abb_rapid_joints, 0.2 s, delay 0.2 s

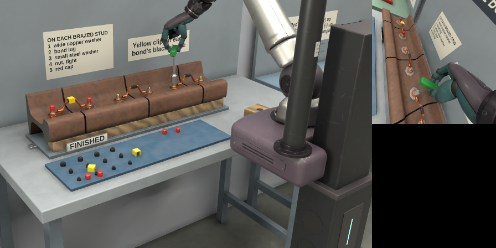R joints 1 45 -23 66 56 63 -86, 684 -49 1046, 0 -1 -100, 69 72 -1, 14, tips 15 33 124, 23 62 125, 6 62 125, -10 43 56, -22 42 51. Torso joints 706. Base. Camera -711 1003 1539, 71 -57 -41, -61 -79 4
MoveAbsJ [1.2,45.4,-23.4,66.4,56.2,62.8,-85.6], vmax, fine, tool0;
g_MoveTo 14.1;
Set_thumb [14.7,33.2,123.9];
Set_index [22.7,62.2,125.2];
Set_middle [6.0,62.5,124.8];
Set_ring [-9.9,42.8,55.7];
Set_little [-21.8,41.7,51.1];
Set_torso [706.0];
Set_base [0.0,0.0,0.0];

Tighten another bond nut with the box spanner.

MoveAbsJ [-7.1,41.3,-29.4,77.1,57.1,45.4,-66.4], vmax, fine, tool0;
g_MoveTo 0.0;
Set_thumb [18.0,61.3,111.9];
Set_index [20.9,47.1,119.8];
Set_middle [5.4,48.7,118.8];
Set_ring [-10.1,42.6,55.8];
Set_little [-21.1,40.9,51.7];
Set_base [-0.2,-0.1,0.0];
